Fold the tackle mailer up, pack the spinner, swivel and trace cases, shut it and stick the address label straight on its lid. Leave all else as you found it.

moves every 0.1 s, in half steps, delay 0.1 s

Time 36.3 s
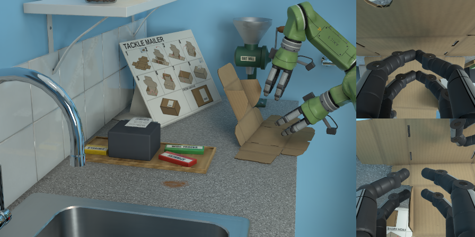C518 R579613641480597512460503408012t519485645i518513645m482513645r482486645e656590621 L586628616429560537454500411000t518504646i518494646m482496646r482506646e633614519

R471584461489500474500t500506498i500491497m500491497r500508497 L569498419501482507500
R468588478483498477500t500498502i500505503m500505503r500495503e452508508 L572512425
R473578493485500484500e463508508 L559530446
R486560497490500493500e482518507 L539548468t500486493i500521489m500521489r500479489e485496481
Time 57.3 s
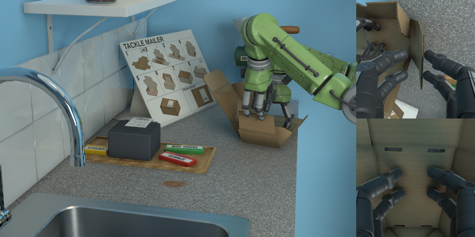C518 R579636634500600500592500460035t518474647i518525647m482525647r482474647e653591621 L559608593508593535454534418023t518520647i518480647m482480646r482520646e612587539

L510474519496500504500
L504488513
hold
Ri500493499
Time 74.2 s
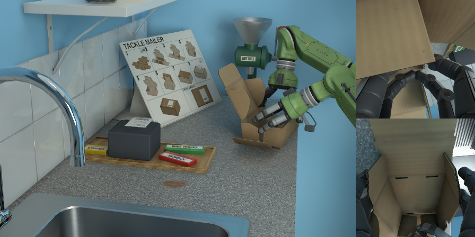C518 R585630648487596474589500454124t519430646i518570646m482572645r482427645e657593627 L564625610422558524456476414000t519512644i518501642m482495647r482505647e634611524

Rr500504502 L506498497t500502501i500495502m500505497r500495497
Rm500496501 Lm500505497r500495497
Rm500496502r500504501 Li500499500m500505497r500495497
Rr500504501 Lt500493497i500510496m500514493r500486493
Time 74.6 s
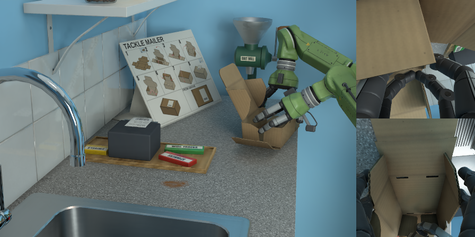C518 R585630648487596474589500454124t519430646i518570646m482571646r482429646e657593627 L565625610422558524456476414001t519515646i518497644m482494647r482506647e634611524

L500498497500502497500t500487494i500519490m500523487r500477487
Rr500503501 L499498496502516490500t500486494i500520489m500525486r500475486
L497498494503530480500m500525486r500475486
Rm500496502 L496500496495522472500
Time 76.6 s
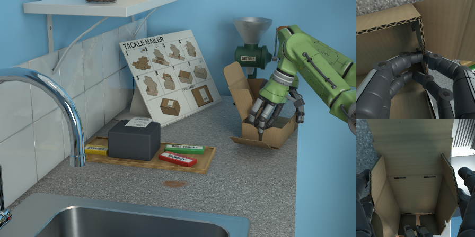C518 R585630648486596474589500454124t519430646i518570646m482569647r482430647e657593627 L563627611464593506441482422000t519513646i518505642m482491648r482501645e622599546

Rm500497501 L496518499490498487500
Rr500505501 L496520499490496487500
L494522497493496487500
Rm500498500 L496518499496498490500
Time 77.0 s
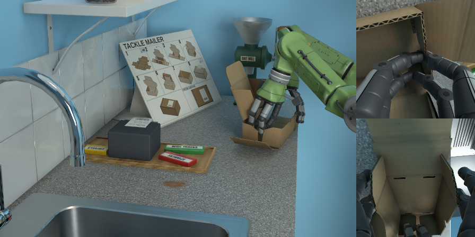C518 R586630648486596474589500454124t519430646i518570646m482569647r482432647e657593627 L563629611470595500441482422000t519512646i518505642m482492647r482501645e620597549

hold
Rr500502501 Lt500490496i500508496m500521490r500486493
Rm500499501 Lt500494497i500502499m500515493r500492496
Rm500500501r500501501 Lt500493497r500491496
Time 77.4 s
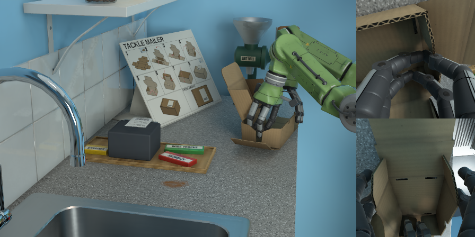C518 R585630648487596474589500454124t519430646i518570646m482568647r482432647e657593627 L563630611473596499440483422000t519514647i518504642m482492648r482502645e618596550

Lt500491496i500505498m500518492r500488495
Rr500501500 Lt500488495i500509496m500521490r500485492
Rm500499500r500501500 Lt500487494i500511494m500523488r500482490
Rr500499500 Lt500485493i500513492m500525486r500480488
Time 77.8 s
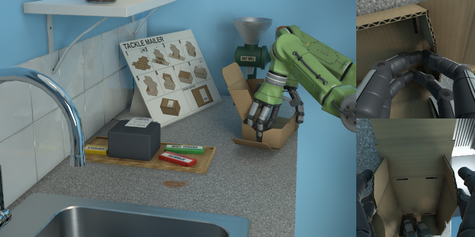C518 R585630648487596474589500454124t519430646i518570646m482570647r482432647e657593627 L563630611473596499441483421000t519514646i518504643m482493648r482503646e618596550

Rr500499500 Lt500483492i500516491m500528484r500477487
L500500497t500484493i500514492m500526485r500479488
L497500497t500492496i500504498m500516492r500489494
Lt500498500i500490504m500502499r500503501
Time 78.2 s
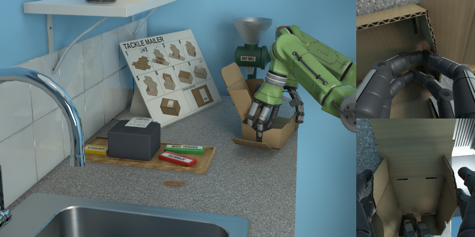C518 R585630648487596474589500454124t519430646i518570646m482569647r482431647e657593627 L563630611473596499441483421000t519513646i518504642m482493647r482503645e618596550

Lm500501499r500504501
hold
Lt500497500i500496502
Rr500500499 Lt500497500
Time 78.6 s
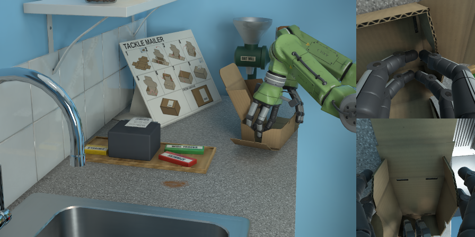C518 R585630648487596474589500454124t519430646i518570646m482569647r482431647e657593627 L562630611473596499440483422001t519511647i518495646m482492647r482506646e618596550

R500500500 Lt500496500
Lt500496500i500501500
Lt500496500m500502500r500499500
R501498499 L500500500t500497498i500506497m500506497r500495497
Rr500500501 Lt500490495i500516492m500516492r500485493
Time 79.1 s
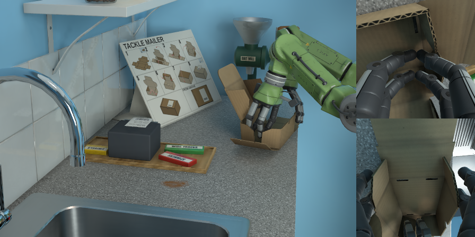C518 R585630648487596474589500454124t519430646i518570646m482570647r482430646e657593627 L562630610473596499441483421000t519508647i518494647m482492647r482507647e618596550

Lt500489494i500517491m500517491r500484492
Rt500498500i500502500m500502500r500498501 L503496497503500506500t500497499i500506498m500506498r500495498
Rt500497500i500503500m500503500r500498501 L506488494517504523500t500498499i500504499m500504499r500497499
Rm500504500 L511482492530508543500
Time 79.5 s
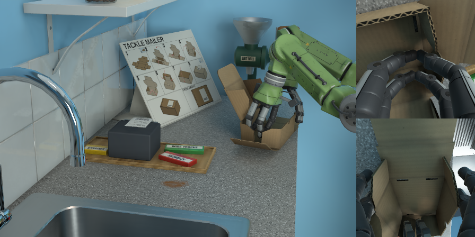C518 R585630648487596474589500454124t519430646i518570646m482570647r482428646e657593627 L562630611472596500441482421000t519507646i518496646m482494646r482505646e619597550

R501498496 L514480489536508549500t500498499i500504498m500504498
L514482489535508547500
Rm500499501 L509486492531506540500
Rm500498501r500502501 L506492494525504534500r500497498
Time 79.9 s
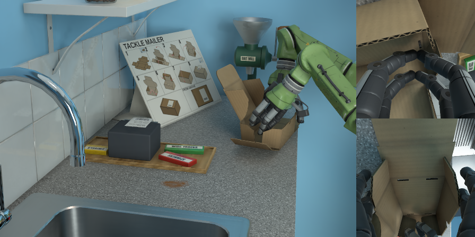C518 R585630648487596474589500454126t519427646i518573646m482575646r482426646e657593627 L563626610445581522442482421000t519508647i518495646m482493647r482506646e630607534

L504496496519502526500
R501500499m500497501r500502501 L504498499511500517500
Rm500497501r500502500 L500504500499496499500
Rm500497501 L497508503488494481500
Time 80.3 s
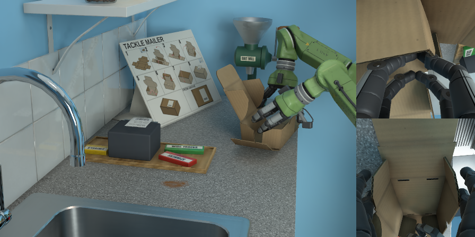C518 R585630648487596474589500454126t519427646i518573646m482574646r482426647e657593627 L564624609432565533444482419000t519508646i518495646m482494646r482507646e635611523

Rm500497501r500503500 L493508504478492469500
L494506506474492461500
L493504504474492461500
L496506504476492464500
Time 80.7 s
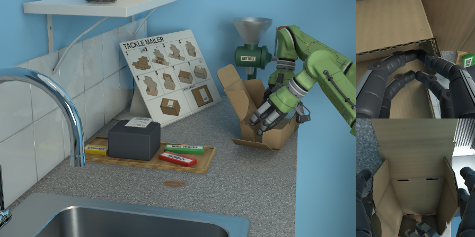C518 R585630647487596474589500454126t519427646i518573646m482573647r482428647e657593627 L563627610444580520445482418000t519508646i518495646m482494646r482507646e629608534

L497508503481494469500
Rr500500501 L497508500483494474500
Rm500497500 L497506500486496480500
L499506501489496483500
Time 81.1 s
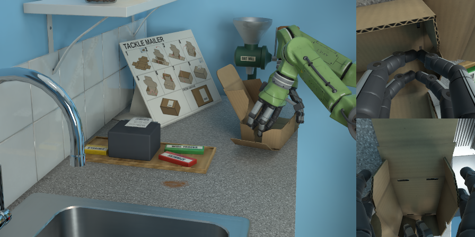C518 R585630648487596474589500454126t519427646i518573646m482573647r482428647e657593627 L562629610465594504445483418000t519508646i518495646m482494646r482507646e620600548

Rr500501500 L500504500493498490500t500498498i500503498
Rm500499500
hold
Rm500500501 Lt500498499
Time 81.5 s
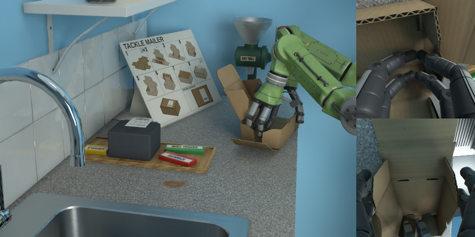C518 R585630648487596474589500454126t519427646i518573646m482571646r482427646e657593627 L562630611471596499445483419000t519508646i518495646m482494646r482507646e619598550

Rm500501501
hold
L501496499
L503478500
Rt500502500i500497500m500500501 L506458500503498497500i500503499m500503498r500497499
R502498493t500505502i500492503m500493503r500508503 L509440489513490487500t500501500i500499500m500499499r500501500
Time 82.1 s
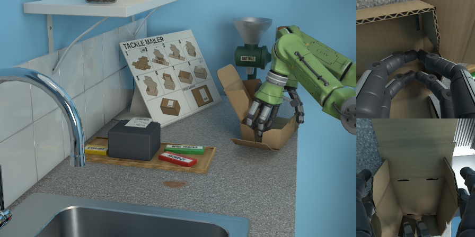C518 R585630648487596474589500454126t519427646i518573646m482574647r482427646e657593627 L562628611470596499445482419000t519508646i518495645m482494646r482507646e619597550

R500498489500498500500t500511503i500484504m500484504r500516504 L508434470522482476500t500503501i500495501m500495500r500505501
R499498484t500516504i500476505m500473506r500526505 L497442448527484468500t500511501i500486501m500487501r500513501
R499498484t500514503i500478504m500476505r500524504 L485454430527488465500t500512501i500485501m500485501r500515501
R499500487t500511502i500482502m500478503r500522503 L470466412523494466500m500489500r500511500
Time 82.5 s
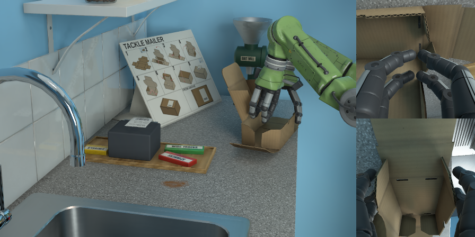C518 R585630646487596474589500455098t519440650i518555651m482562650r482439649e657593626 L563615604487598513452505412011t519515647i518488646m482487646r482513646e616591545

Rt500504500i500493501m500484502r500516502 L462476406515500472500t500504500m500495500
R500500497t500507500i500489500m500478502r500523502e500504500 L471490436507502482500i500498500r500501500e492458474
L489496474
Ri500492500m500478502 Lm500502500
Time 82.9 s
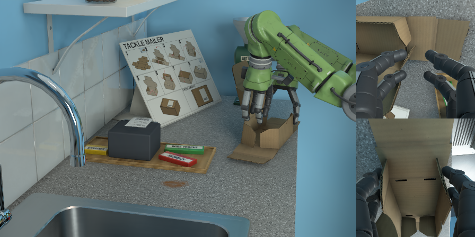C518 R584630645487596474589500455084t519446651i518547652m482560651r482440650e657594626 L557611590503597522455521413026t519521647i518479647m482478647r482521646e614585539

Rt500504501i500496500m500477502r500523502 Lt500499500
R501504499 Lm500502500
R501504499 L501500499i500501500m500502500r500499500
hold
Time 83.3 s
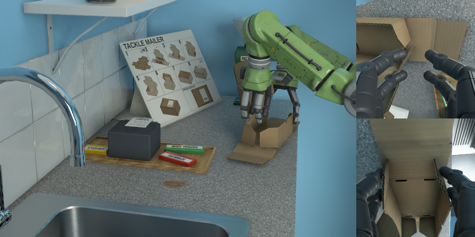C518 R584629645487595473589500455080t519448651i518544652m482559651r482442650e657594626 L557611590503597522455521413025t519520647i518479647m482480647r482521647e614584539

hold
L503534497497498508500t500495500i500505500m500506500r500495500
L506566494494496514500i500505500
L507580496493496515500t500495500i500505500r500495500e531560486
L506568503494498514500t500495500i500505500m500506500r500495500e531540486
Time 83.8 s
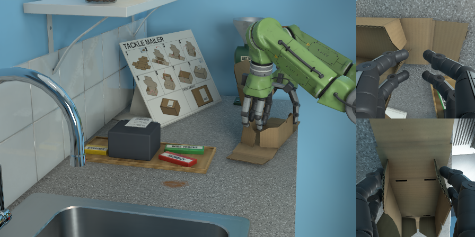C518 R584629645487595473589500455080t519448651i518544652m482559651r482442650e657594626 L557618589498598520455517412018t519517647i518483647m482484647r482517647e616590538

R501504499501498499500 L510552516494498511500t500495500i500505500m500505500r500495500e518528496
Re503494497 L517532529494498508500t500495500i500505500m500506500r500495500
L523518541493498504500t500495500i500506500m500504500r500495500
Ri500494500m500478502r500524502 L528514551493500501500t500495500i500503501m500501502r500495500
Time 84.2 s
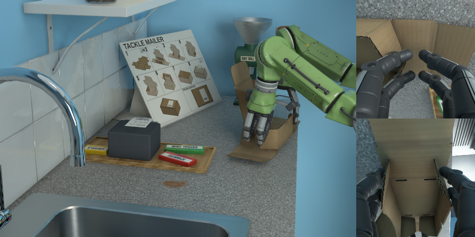C518 R584630645487596474589500455077t519450651i518543652m482560651r482439650e657593626 L559629592489598515456509411000t519510647i518494645m482498644r482512647e621596538

Ri500495500 L530512557494500500500t500494499i500498502m500496503r500493499
R499502493r500526502 L530512557494500500500t500494499r500490498
R499502493499498501500i500498501 L527512554494500500500t500496498i500501499m500492504r500490496
R497502491 L530512557494502500500t500494497i500505498m500492504r500485494
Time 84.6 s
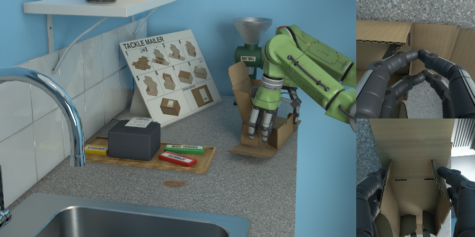C518 R585630646487596475589500454074t519450651i518541652m482559651r482438650e657593626 L563629601487598512456506410000t519509648i518496646m482509640r482518650e620596541

L529510556494500500500m500496503r500487495
Ri500497500r500523502 L530500557496500501500m500498501r500490496
L529498558496500501500
L529500556496500499500i500505498r500493497
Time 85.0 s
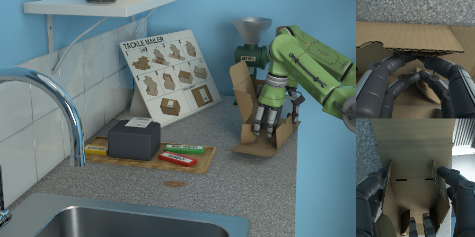C518 R584630645487596474589500454074t519450651i518540653m482558651r482441650e657593626 L569631613487599509456502410000t519508647i518496646m482500645r482511648e619596548

Rm500480502 L518512538493500493500t500492496i500509496m500505497r500490495
Rt499500500r500522502 L508522517493500487500t500486493i500517491m500514492r500482491
Rt500495500i500506500m500488502r500513502 L501526504495500489500t500480490i500525485m500523486r500473485
R500500497t500485497i500521497m500503499r500499500 L500524497497500491500i500526485m500524486r500473485
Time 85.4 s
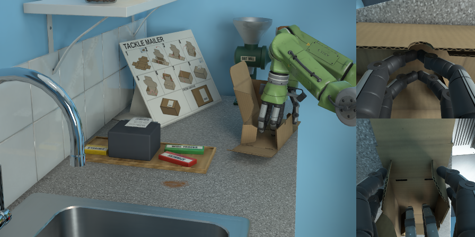C518 R584630645487596474589500455073t518450651i518540653m482558651r482441650e657593626 L573634621493600503457499410000t519507647i518496646m482498645r482509647e615594556

R503498497t500479495i500530494m500512496r500489497 L500520494499500493500t500481490i500525485
R501498496t500482496i500526494m500513496r500487497 L500516494m500523487
R500496494t500490497m500512495r500488496 L500516494
R494498491500498500500t500501499i500503498m500505497r500496498 L501516496499500499500t500489494i500517491m500514492r500482491
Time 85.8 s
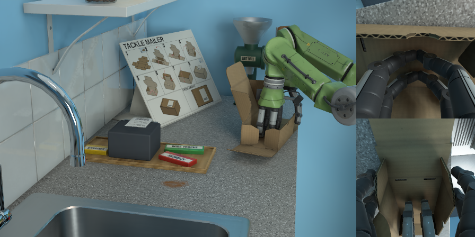C518 R585629644487596474589500455118t518431648i518565649m482568648r482432648e657593626 L573636621496600502457500410000t519505646i518496646m482499645r482508647e614594557

R493498487t500501499i500502499m500504498r500497498 Lt500484491i500524486m500521487r500475486
R492500486500498500500t500501500m500501500r500499499 Lt500483491i500525485m500522486r500474485
Rm500499501r500500499 Lt500482491i500526486m500523487r500473485
Rm500496502r500502501
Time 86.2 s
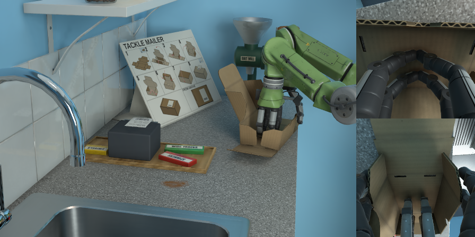C518 R583629642487596474590500456124t518430646i518570647m482576644r482425645e657593626 L573636621497600501457500410000t519506646i518496646m482499645r482508647e614593557

Rm500495502r500503501
Rt500502501i500497501m500493503r500507503 Li500526485
Rt500508502i500487503m500484505r500517505
R500500497t500516504i500476505m500473506r500528506 Lm500523486
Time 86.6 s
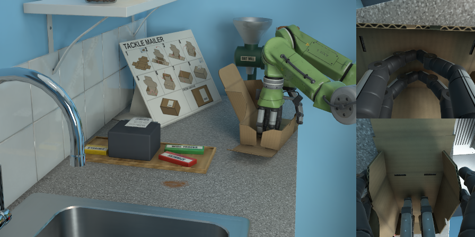C518 R583629642487596474590500456124t518430647i518571647m482574646r482426645e656593626 L573636621497600501457500410000t519506646i518496646m482499645r482508647e614593557

Rt500520503i500469504m500466505r500534505
Rt500516502i500476502m500473503r500528503
Rt500507500i500490500m500478502r500524502
Rt500505500i500495500m500473502r500530502
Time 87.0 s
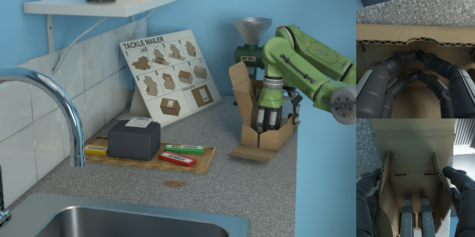C518 R583629642487596474590500456083t518447650i518546651m482561649r482438649e656593626 L573636621497600501457500410000t519506646i518496646m482499645r482508647e614593557

Ri500498500m500472501r500530501
R500504497t500505500i500495500m500470501r500532501
Rt500504500i500496500m500476502r500526502
R501504499t500502500i500498500m500479502r500523502
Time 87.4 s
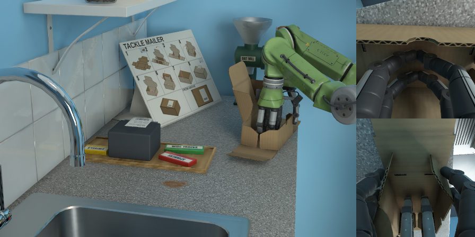C518 R583629642487596474590500456080t518449650i518545651m482561649r482439649e656594626 L573636621497600501457500410000t519506646i518496646m482499645r482508647e614593557

Rt500498500i500502500m500482502r500520502
Rt500497500i500505500m500485502r500517502
R500506497t500496500i500507499m500487502r500515502
Rm500485502
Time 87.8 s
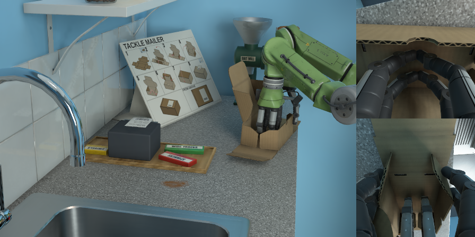C518 R583629642487596474590500456085t518446650i518547651m482561649r482438648e656594626 L573636621497600501457500410000t519506646i518496646m482499645r482508647e614593557

Rt500502500i500497500m500479502r500522502
Rt500507500i500488500m500474502r500526502
Rt500509501i500485501m500472502r500529502
Rm500471502r500530502
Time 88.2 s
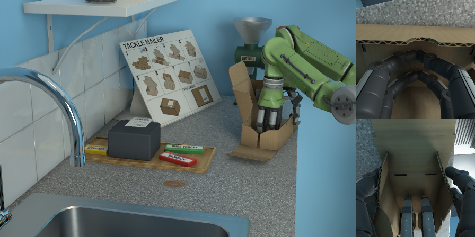C518 R583629642487596474590500456089t518445650i518550650m482561649r482438648e656594626 L573636621497600501457500410000t519506646i518496646m482499645r482508647e614593557

Ri500493500
Rt500504500i500496500m500470502
Rt500503500i500499500m500475502r500526502
Rt500501500i500501500m500478502r500523502 L503496494501500504500
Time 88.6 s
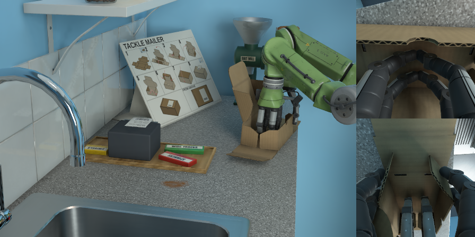C518 R583629642487596474590500456079t518448650i518544651m482561649r482438648e656594626 L573636621497600501457500410000t519506646i518496646m482499645r482508647e614593557

Rt500498500i500504500m500482502r500519502 L503470494503500506500
Rt500495499i500507499m500486502r500515502 L502438487507502510500
R503504497t500495499i500508499m500488502r500512502 L499416479510502510500
Rt500496499m500488502 L492424455511502509500t500484492i500521488m500519489r500476487
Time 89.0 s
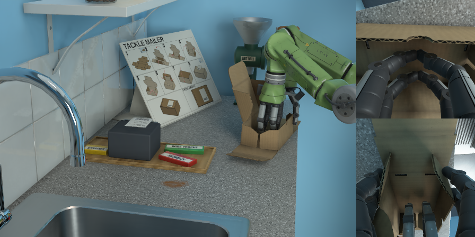C518 R583629642487595473590500456086t518446650i518548651m482562649r482439648e656594626 L573630620494600503456500410000t519506646i518497646m482499645r482508647e615592556

Rt500499500i500502500m500485502r500513502 L477444428515500504500t500490495i500512494m500509495r500485493
Rt500504501i500493501r500516502 L463470402517502500500t500503500i500495500m500493501r500500499
Rt500509501i500484501m500477502r500524502 L449486385517502495500t500511500i500486501m500484502r500509500
Rt500511501i500482501m500474502r500527502 L440502377520502486500t500513500i500485501m500483501r500511500
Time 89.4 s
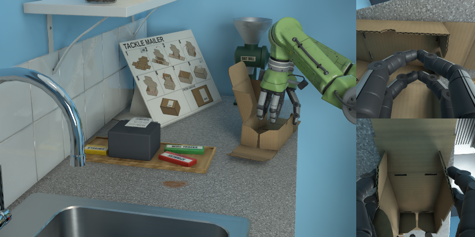C518 R583629642487595473590500456095t518442649i518554650m482562649r482438648e657594626 L568618608490598514455508411000t519507647i518495646m482497645r482508647e618591545

Ri500486500m500473502r500529502 L431512374524502476500m500487501r500511500e488498453
Ri500492500m500472502r500531502 L432524384520504472500r500506500
Ri500497500m500471502 L439532403513504476500i500497500
Rt500502500i500501500m500478502r500524502 L453548426505502482500
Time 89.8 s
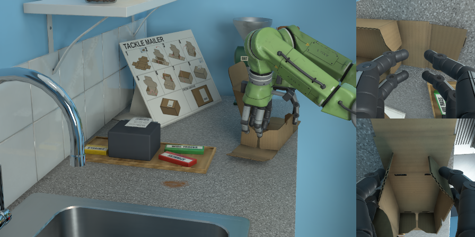C518 R583629642487596474590500456077t518449650i518542651m482561649r482439648e657593626 L556620583505595530456529415022t519520647i518481647m482481647r482519646e617591535

Rt500498500i500505500m500482502r500519502 L465562447499500487500
Rt500494499i500510499m500488502r500513502 L479554470496498493500
Rt500492499i500513499m500493502r500508502 L493526487
Rt500492499i500512498m500495501r500505501 L500504497499500501500
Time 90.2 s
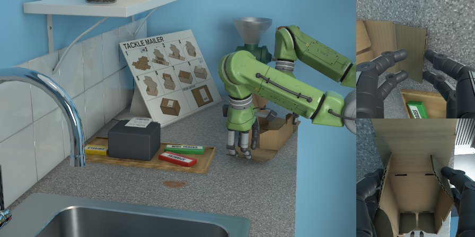C518 R583629642487596474590500456089t519445649i518550651m482562648r482439648e657593626 L548632572515594531459535416024t519520647i518480647m482480647r482520646e610592533

Rt500496500i500504500m500494502r500506502
Rt500504501i500492501m500486503r500514502
Rt500513501i500479501m500475502r500526502
R501506499t500514501i500479501m500473502r500528502 L504508501
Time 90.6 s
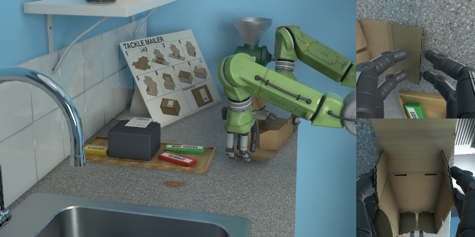C518 R583629642487596474590500456097t519441649i518554650m482562649r482438648e657593626 L548632572515594531459534416024t519520647i518480647m482480647r482520646e610592533

R501508499i500484500m500472502r500529502 L506522506
Rt500506500i500493500m500470502r500531501 L511524517
Ri500497500m500469502r500532501 L515512530
Rt500502500i500499500m500475502r500526502 L518502536
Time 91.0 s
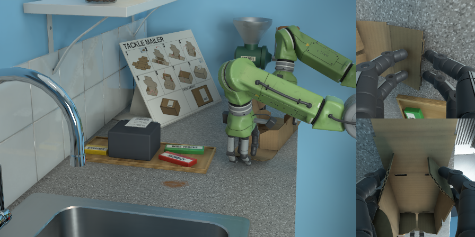C518 R583630642487596474590500456076t518450650i518542651m482562649r482439648e657594626 L549635574515594531459534416024t519520647i518480647m482480647r482520646e612595534

Rt500498500i500505500m500481502r500520502 L518498533
Rt500493500i500512499m500488502r500513502 L517484529
R503508497t500491499i500515498m500493501r500507501 L515462527
Rt500491499i500515498m500496501r500504501 L518444527503500503500
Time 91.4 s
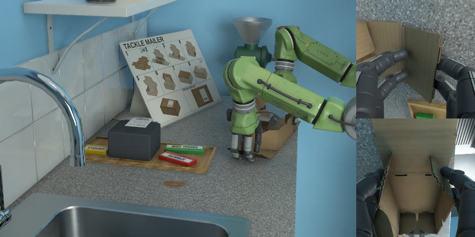C518 R583630642487596474590500456084t519446650i518547651m482563648r482439648e657594626 L552634580515594530459534416024t519521647i518480647m482480647r482520646e612595535

Rt500496499i500504499m500490502r500508501 L525436531507502504500t499499500
Rt500504501i500492501m500485503r500515503e500504500 L532438536508500509500e520484500
Rt500513501i500479502m500475503r500526503 L536444543510500513500
Rt500514501i500479501m500474502r500527502 L531462534507500510500
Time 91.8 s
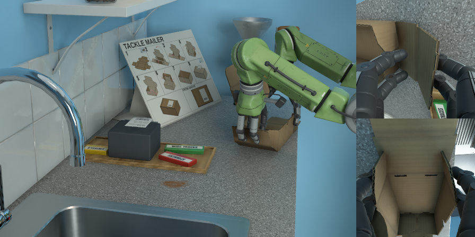C518 R583630642487596474590500456097t519441649i518555650m482562648r482438648e657594626 L557621588510593534457535417024t518520647i518480647m482480647r482521647e616592535

Rm500472502r500529502 L517482517t501500500
Ri500492500m500470502r500531502
Rt500504500i500497500m500469502r500532501 Lr500499500
Rt500501500i500503500m500478502r500523502
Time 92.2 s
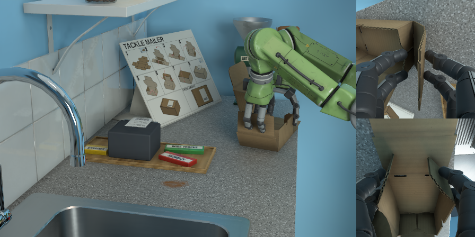C518 R583630642487596474590500456076t519449650i518542651m482561648r482439648e657594626 L560617591507593536455536418024t518520647i518480647m482480647r482521647e617592536

Rt500495500i500509500m500485503r500516503 L510492516501500501500
Rt500491499i500514499m500491502r500510502 L525480540501500504500
Rt500490499i500515498m500495501r500506501 L534476559
Rt500493499m500496501r500504501 L536482563r500498500
